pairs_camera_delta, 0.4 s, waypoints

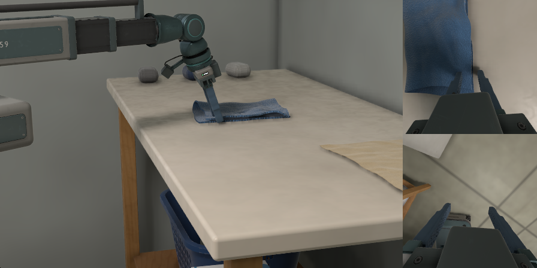R -199 250 571, 1 97 24, -70 18 -69, 80. L 39 -49 1684, 31 86 42, 22 36 -90, 32. Camera 1264, -2 -97 -24

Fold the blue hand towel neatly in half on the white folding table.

R: position x=+0 y=+0 z=+0 rotation rx=+0.0 ry=+0.0 rz=-0.1 | L: position x=-1 y=+1 z=+3 rotation rx=-3.1 ry=+0.2 rz=-0.4 grip=-13
